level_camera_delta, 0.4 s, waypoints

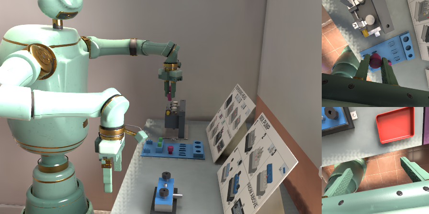R -125 450 824, 0 100 0, -8 0 -100, 110. L 51 384 1512, 1 100 0, 74 -1 -68, 26. Base. Camera 1404, 1 28 96, 100 -2 0

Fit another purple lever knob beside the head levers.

R501500500 L500470570500464501474 B500500500
